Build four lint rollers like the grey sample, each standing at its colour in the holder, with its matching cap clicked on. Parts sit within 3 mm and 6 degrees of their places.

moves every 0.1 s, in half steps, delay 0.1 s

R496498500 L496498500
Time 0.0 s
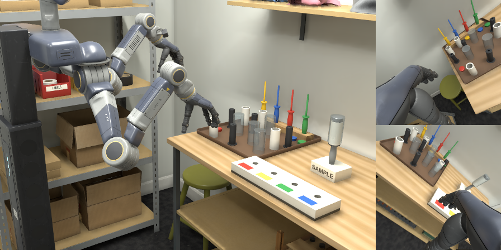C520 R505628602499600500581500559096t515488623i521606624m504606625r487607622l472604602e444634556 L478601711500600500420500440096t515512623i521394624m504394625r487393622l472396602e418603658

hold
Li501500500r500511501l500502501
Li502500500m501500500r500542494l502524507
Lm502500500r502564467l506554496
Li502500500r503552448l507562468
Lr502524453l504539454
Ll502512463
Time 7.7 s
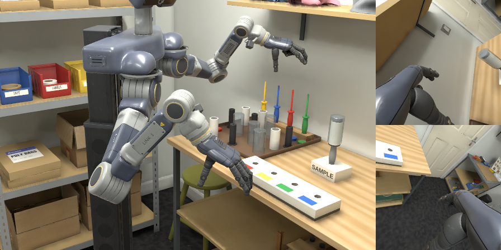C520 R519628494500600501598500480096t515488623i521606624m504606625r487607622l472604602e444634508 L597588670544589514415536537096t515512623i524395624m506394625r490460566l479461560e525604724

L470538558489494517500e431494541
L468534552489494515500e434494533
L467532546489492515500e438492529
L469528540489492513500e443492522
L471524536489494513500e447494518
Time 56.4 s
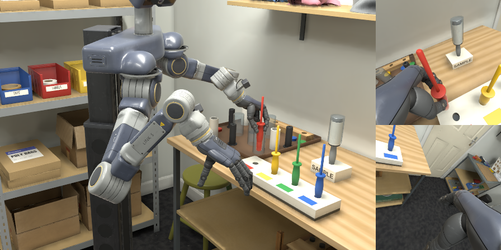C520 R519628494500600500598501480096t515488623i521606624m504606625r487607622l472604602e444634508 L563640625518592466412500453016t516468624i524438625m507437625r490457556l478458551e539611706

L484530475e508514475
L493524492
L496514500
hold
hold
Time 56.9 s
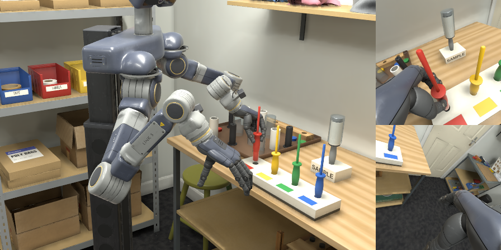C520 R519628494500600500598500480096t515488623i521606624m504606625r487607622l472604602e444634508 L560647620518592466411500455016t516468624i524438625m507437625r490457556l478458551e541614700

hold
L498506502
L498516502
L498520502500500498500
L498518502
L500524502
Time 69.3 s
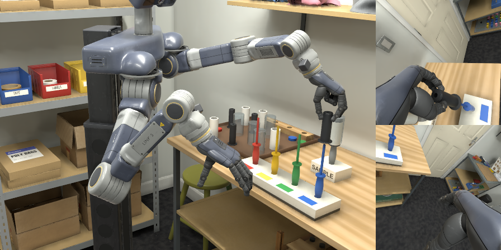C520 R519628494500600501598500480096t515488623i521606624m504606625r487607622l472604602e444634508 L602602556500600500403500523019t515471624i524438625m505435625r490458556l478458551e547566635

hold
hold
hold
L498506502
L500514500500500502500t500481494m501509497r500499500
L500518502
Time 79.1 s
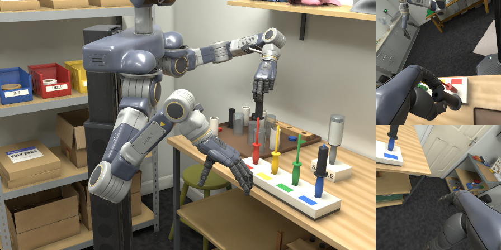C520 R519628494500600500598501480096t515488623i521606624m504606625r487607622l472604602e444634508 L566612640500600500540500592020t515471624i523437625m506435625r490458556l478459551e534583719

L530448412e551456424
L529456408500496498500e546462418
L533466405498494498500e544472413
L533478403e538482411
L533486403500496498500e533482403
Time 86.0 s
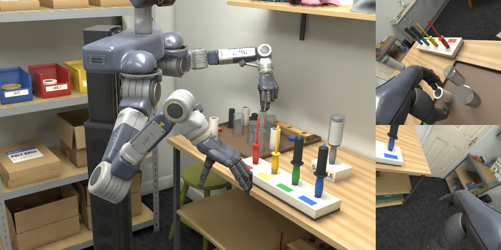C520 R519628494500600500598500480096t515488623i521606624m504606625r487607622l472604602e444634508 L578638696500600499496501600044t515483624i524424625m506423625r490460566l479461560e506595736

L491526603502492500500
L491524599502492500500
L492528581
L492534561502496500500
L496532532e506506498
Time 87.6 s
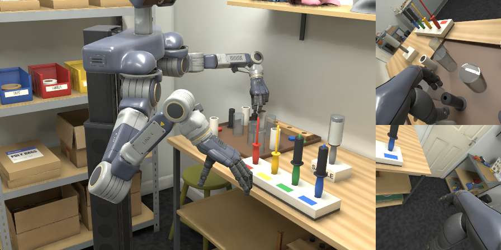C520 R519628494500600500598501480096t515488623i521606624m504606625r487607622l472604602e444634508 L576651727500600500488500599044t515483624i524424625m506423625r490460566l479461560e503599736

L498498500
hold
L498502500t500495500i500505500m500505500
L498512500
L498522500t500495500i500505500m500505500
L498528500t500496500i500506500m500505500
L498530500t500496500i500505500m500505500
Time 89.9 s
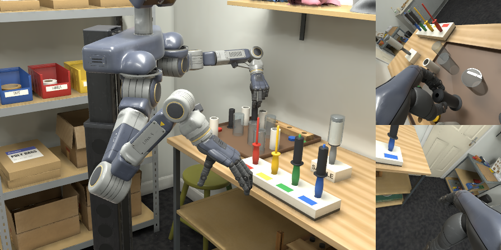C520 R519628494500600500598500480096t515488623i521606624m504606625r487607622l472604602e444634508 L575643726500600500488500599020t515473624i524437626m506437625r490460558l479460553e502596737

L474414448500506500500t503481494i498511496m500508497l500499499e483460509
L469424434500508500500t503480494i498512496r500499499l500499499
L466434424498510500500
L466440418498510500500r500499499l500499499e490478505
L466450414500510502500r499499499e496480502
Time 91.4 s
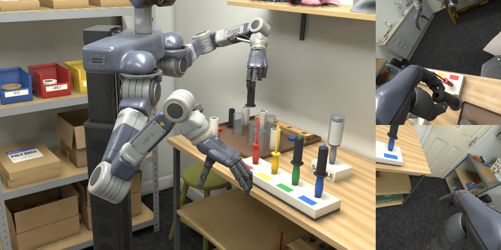C520 R519628494500600500598500480096t515488623i521606624m504606625r487607622l472604602e444634508 L559604651499600500521500598020t515472624i525437626m507437625r490458556l478458551e519574730

L513476401498512498500e586502438
L517478401500512500500e589512425
L521480400500512500500e584510416
L525484400498512500500e570494413
L529486402498510498500
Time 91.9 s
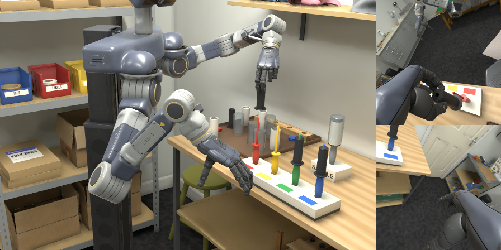C520 R519628494500600500598501480096t515488623i521606624m504606625r487607622l472604602e444634508 L564599625499600500531500595020t515472624i525437626m507437625r490458556l478458551e538575713

L533488405500510498500
L534492411500508498500
L529504426498506498500e529492424
L522516446498506498500
L512522473
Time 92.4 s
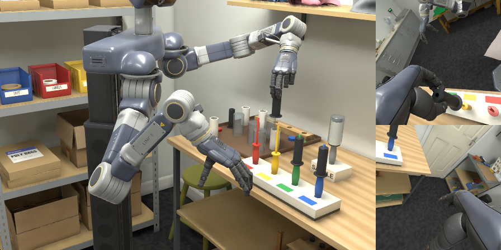C520 R519628494500600500598501480096t515488623i521606624m504606625r487607622l472604602e444634508 L574599600500600500539500592020t515472624i525437626m507437625r490458556l478458551e552572686

L503522492
L500514502
hold
Lt504480494i497512496r500499500
hold
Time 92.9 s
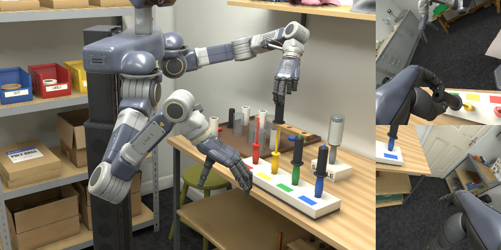C520 R519628494500600500598500480096t515488623i521606624m504606625r487607622l472604602e444634508 L575602598500600500540500592020t515472624i525437626m507437625r490458556l478458551e553574685

hold
hold
L496498504
L496498506
hold
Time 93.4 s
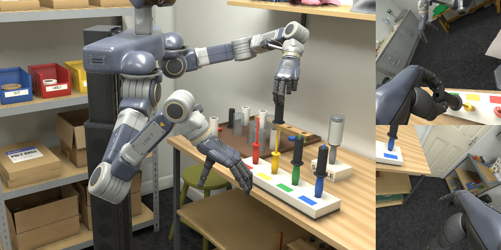C520 R519628494500600501598501480096t515488623i521606624m504606625r487607622l472604602e444634508 L575602599500600500540500592020t516473624i524437626m507437625r490457556l478458551e552574685

hold
hold
L500508500502500502500
L500516498
L500518498500500502500
L498518500
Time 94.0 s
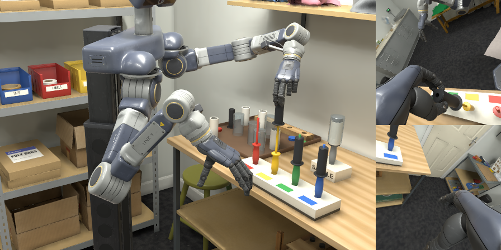C520 R519628494500600501598501480096t515488623i521606624m504606625r487607622l472604602e444634508 L575604598499600501540500592020t516473624i524437626m507437625r490457556l478458551e553576684

L498530502t501480494e500510504
L498546504
L498562504
L498574502
L498572502e500536506
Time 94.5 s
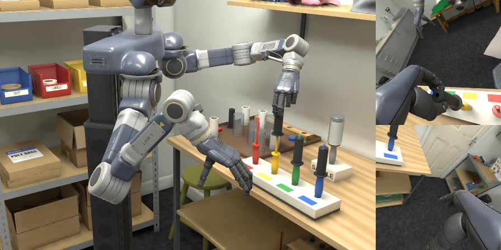C520 R519628494500600501598500480096t515488623i521606624m504606625r487607622l472604602e444634508 L575615598499600501539500592020t515473624i524437626m507437625r490457556l478458551e553581686

L498562502e498526506
L498544502
L498530502
L498514502
hold
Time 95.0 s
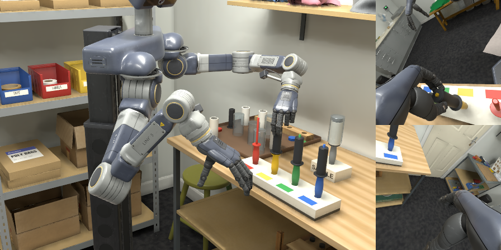C520 R519628494500600501598500480096t515488623i521606624m504606625r487607622l472604602e444634507 L575630598498600500540500592020t515473624i524437626m507437625r490457556l478458551e553588687

hold
L498500502t501490497i499506498m500504498
L498502502t500501500i500501500m500501500
Lt500501500i500498500m500498500
L498500504t500502500i500497500m500497500
L498496504t500503500i500496500m500495500
L498490502t500507500i500490500m500491500r500501502l500501501
L498476502t500509500i499489500m500489500r500503503l501503503
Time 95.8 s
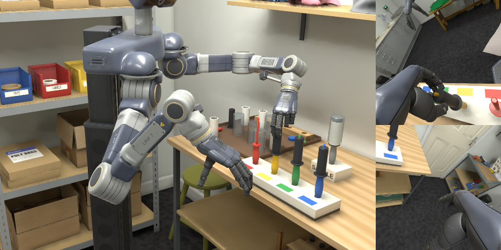C520 R519628494500600501598501480096t515488623i521606624m504606625r487607622l472604602e444634507 L575630598499600500539500592028t515476624i525433626m507433625r490457556l478458551e553589688

L496458504t500506500r500501505l500501504
L495434516r500501503l500501503e497464508
L493422537500498500500r500500502l501501506e493458521
L487444567500494500500r500499504e480476554
L483478593500488500500r500499504e466496581
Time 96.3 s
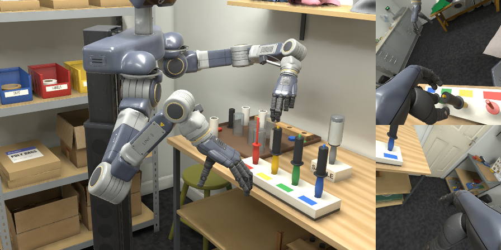C520 R519628493500600501598501480096t515488623i521606624m504606625r487607622l472604602e444634508 L574615603499600500538500592045t515484624i524423626m507423625r490459561l478461557e552582690

L482504606500486500500e453512594
L482518608500488500500r500500501e446522590
L484524605500488500500r500501501e442526582
L483524603500486500500e435520577
L481524602500486502500e431522569
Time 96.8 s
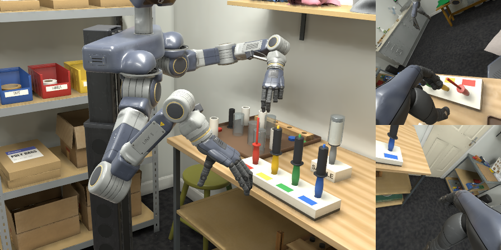C520 R519628494500600500598501480096t515488623i521606624m504606625r487607622l472604602e444634508 L570618632500600500526500596045t515484624i524423626m507423625r490459565l479461559e538585714

L481522602500486502500r500501501e428522561
L481524604502484500500e422524556
L482524606502484500500e417524550
L481524604500484500500e417522542
L481526602500484500500e420516534
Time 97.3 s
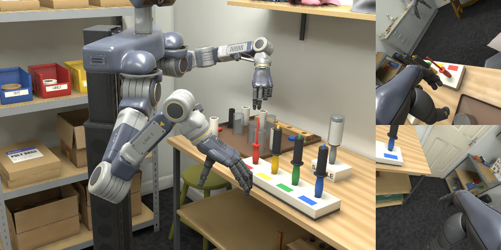C520 R519628494500600500598501480096t515488623i521606624m504606625r487607622l472604602e444634508 L565625661499600500511500599045t515484624i524423626m507423625r490460566l479461559e516592732

L481524602502486500500
L481522604502486500500
L483522603500484500500e429514515
L483524601500484500500e435508511
L481524602502484500500
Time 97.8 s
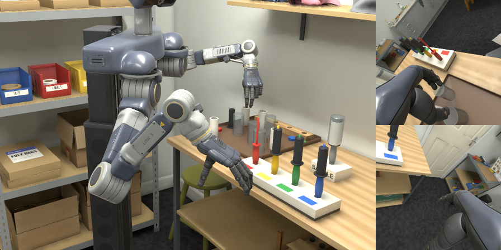C520 R519628494500600500598500480096t515488623i521606624m504606625r487607622l472604602e444634507 L560632689500600499496501600045t515484624i524423626m507423625r490460566l479461559e494597739

L481524604502484500500
L481522604502486500500e460506501
L483522601502486500500e468500500
L483524601500486500500e474502500
L481524602500488500500e482502499
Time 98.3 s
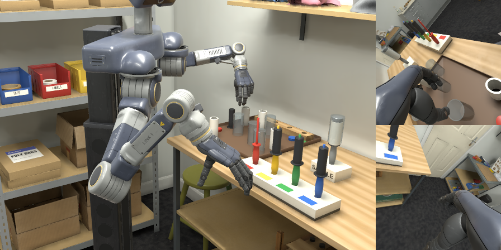C520 R519628494500600500598501480096t515488623i521606624m504606625r487607622l472604602e444634508 L555639718500600500482500598045t515484624i524423626m507423625r490460566l479461559e481600740

L481522600502488500500e490496501
L483524595502488500500
L485528577502492500500
L490532555502494500500
L494530530
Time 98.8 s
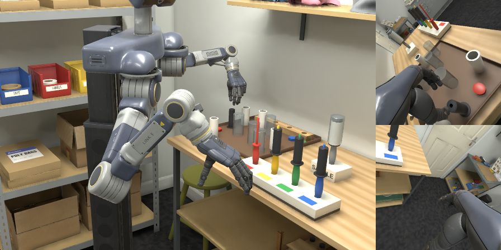C520 R519628494500600500598500480096t515488623i521606624m504606625r487607622l472604602e444634508 L551646743500600500472500596045t515484624i524423626m507423625r490460566l479461559e478601739

L497524512
L496514502
L496504498500500500500
L498498498
hold
hold
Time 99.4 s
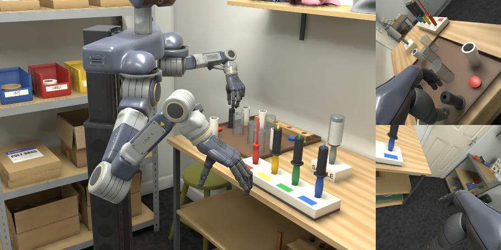C520 R519628494500600500598501480096t515488623i521606624m504606625r487607622l472604602e444634508 L551651745500600500471500596045t515484624i524423626m507423625r490460566l479461559e479603739

hold
L498498498
L498498496
hold
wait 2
L498508500t500495500i500506500m500504500
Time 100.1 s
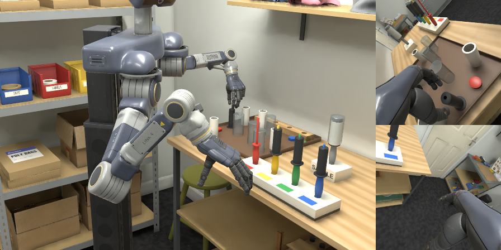C520 R519628494500600500598501480096t515488623i521606624m504606625r487607622l472604602e444634508 L551651745500600500471500596045t515484624i524423626m507423625r490460566l479461559e479603739

L498518498e500502500
L498526498t500495500i500506500m500505501
L498530500t500496500i500506500m500504501
L498528500t500496500i500506500m500505500
L498520500t500496500i500507500m500506500
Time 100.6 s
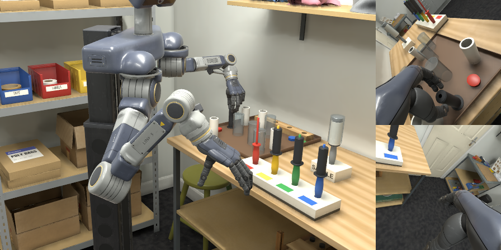C520 R519628494500600500598501480096t515488623i521606624m504606625r487607622l472604602e444634508 L551658745500600500471500596031t515477624i524432626m507430626r490460566l479461559e479606738

L498512500t500496500i500507500m500506500
L498506500t500495500i500507500m500506500
Lt500495500i500507500m500506500
Lt500496499i500504499m500502499
Lt501489497i499506497m499505497r500500498l500499499
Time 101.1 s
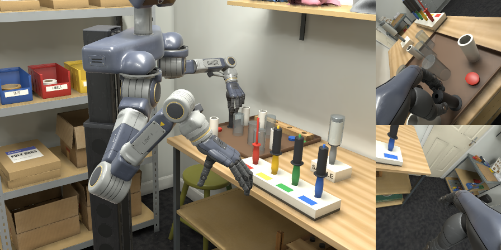C520 R519628494500600500598501480096t515488623i521606624m504606625r487607622l472604602e444634508 L551660745500600500471500596022t515475625i524439627m507436626r490460566l479461559e480606738

Lt501481494i498509496m499508496r500500497l500500497
Lt502478493i498510496m499509496l501500497
Li498511497m500510497r500500497l501500497
L498488498m500510496r500500497l501499497
L498468498i498511496
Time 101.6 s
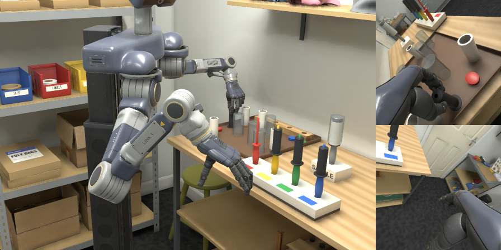C520 R519628494500600500598501480096t515488623i521606624m504606625r487607622l472604602e444634508 L551660745500600500471500596019t515472624i524439626m506436626r490460562l479461556e480607738

L498440498r500500497l500500498e494472506
L498414494l500500498e495456510
L497402482r500499497l500500498e493458509
L499402464500502500500e494462506
L502410446500504500500e492464505
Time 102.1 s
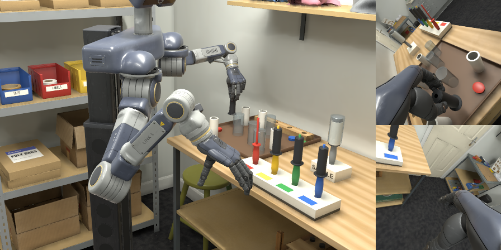C520 R519628494500600500598500480096t515488623i521606624m504606625r487607622l472604602e444634508 L551640742500600500471500596019t515473624i524440625m506437625r490460558l479460553e478599740

L503422430500504500500r500499499l500499499e496470504
L504432419498504500500e498478502
L506440411498506500500e504480502
L505450405500506500500r499499499l500499499e508484501
L505460401500506500500e514488501
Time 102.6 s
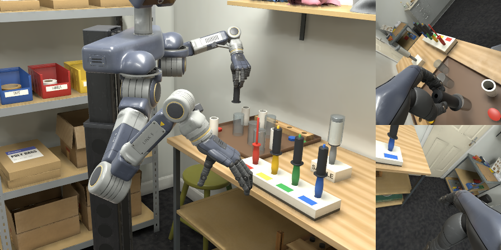C520 R519628494500600500598501480096t515488623i521606624m504606625r487607622l472604602e444634508 L553620721500600501476499597019t515473624i524440625m506437625r490458557l478459551e478590741

L507466399498506500500e522484500
Re500502500 L507474397498506500500e528486500
L507476397498508500500e536484501
L505476395498508500500e542486499
L505476395498506498500e548480495
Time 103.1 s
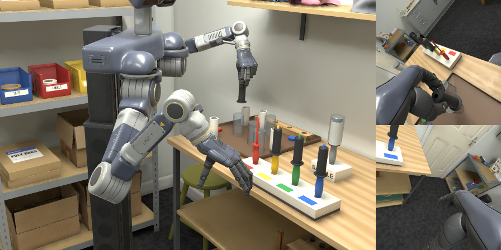C520 R519628494500600500598500480096t515488623i521606624m504606625r487607622l472604602e444634508 L555612692499600501483499598019t515473624i524440625m506437625r490458556l478458551e485586741

L507476397498506498500e554478492
L507476397500506500500e565476487
L507476397500506500500e571470481
L507476397498506500500e569466477
L505476397498508498500e572462469
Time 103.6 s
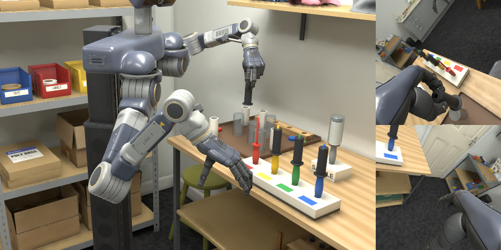C520 R519628494500600500598500480096t515488623i521606624m504606625r487607622l472604602e444634508 L558606663499600501488499599019t515473624i524440625m506437625r490458556l478458551e501579738

L505478397498506498500e576470462
L507478397498506498500e589498454
L507476397498506500500e600518441
L507476399500504500500e595516433
L506484411500504498500e577510434
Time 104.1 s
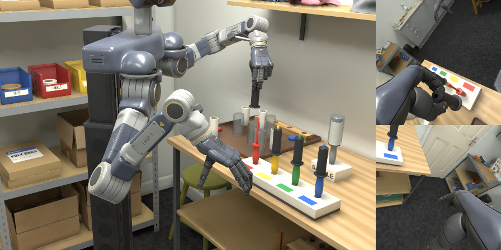C520 R519628494500600500598500480096t515488623i521606624m504606625r487607622l472604602e444634508 L560599634499600500495500600019t515473624i524440625m506437625r490458556l478458551e525574726

L503498428e552502448
L501510452e530500468
L498518478e513508487
L498518496498502500500e504512498
L498508502
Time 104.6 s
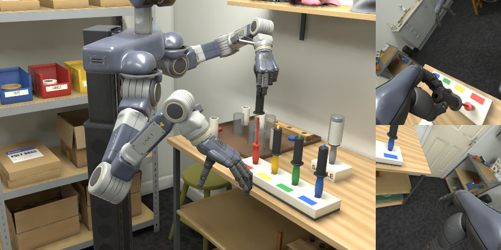C520 R519628494500600500598500480096t515488623i521606624m504606625r487607622l472604602e444634508 L561601619500600500497500600019t515473624i524440625m506437625r490458556l478458551e538575714

hold
hold
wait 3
L498500504
hold
hold
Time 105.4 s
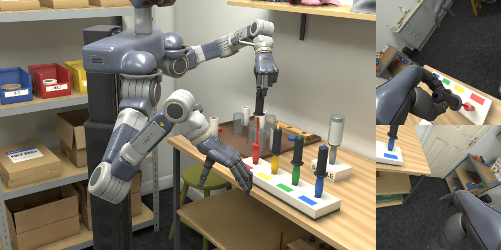C520 R519628494500600500598501480096t515488623i521606624m504606625r487607622l472604602e444634508 L561602620500600500497500600019t515473624i524440625m506437625r490458556l478458551e538576714

hold
L496508500500500498500
L494514498
L494516500500500498500
L498520500
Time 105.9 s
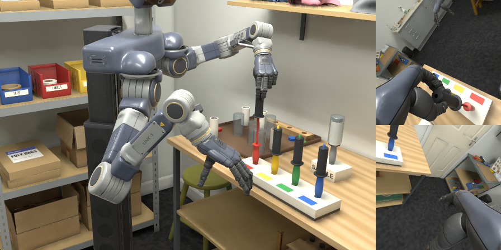C520 R519628494500600500598500480096t515488623i521606624m504606625r487607622l472604602e444634508 L560604619501600500497500600019t515473624i524440625m506437625r490458556l478458551e538577714

L498532500
L498546502e496520506
L498562502e493532513
L498574502e495538510
L498572502
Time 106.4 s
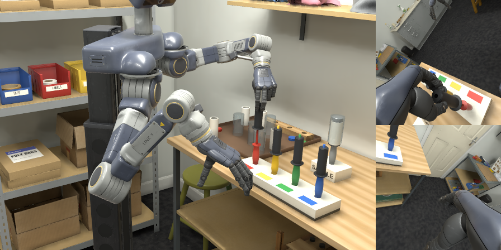C520 R519628494500600500598500480096t515488623i521606624m504606625r487607622l472604602e444634508 L560617619501600500497500600019t515473624i524440625m506437625r490458556l478458551e537583716

L498562502
L498546502
L498528502
L496514500
hold
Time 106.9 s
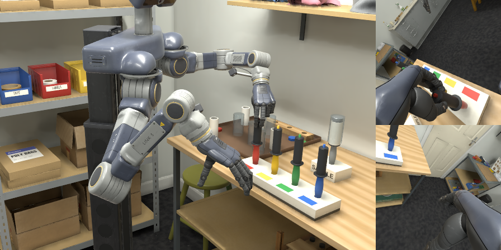C520 R519628494500600500598501480096t515488623i521606624m504606625r487607622l472604602e444634508 L561630619501600500497500600019t515473624i524440625m506437625r490458556l478458551e535592717

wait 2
L498500502t501490497i499506498m500505498
Lt499500500i500501500m500501500
Lt500501500i500498500m500498500
Lt500502500i500497500m500497500
L498498502t500503500i500496500m500496500
L500492502t500507500i500488500m500492500r500501502l500501501
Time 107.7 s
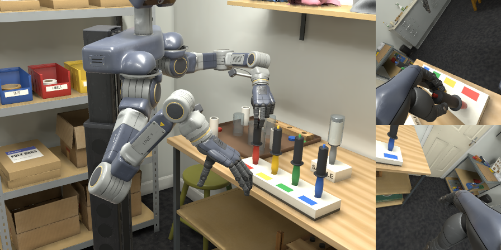C520 R519628494500600500598500480096t515488623i521606624m504606625r487607622l472604602e444634508 L560631619501600500497500600024t515475624i524438626m506435625r490458556l478458551e535592717

L498476500t500514500i500482500m500485500r501503503l501503503e504484498
L498460502t500512500i499483500m500485500r500501506l501502505e504472498
L503438510m500490500r500501504e502468500
L510428523500498500500r500500503e496470506
L524454550500490500500r500500502l500499503e480488524
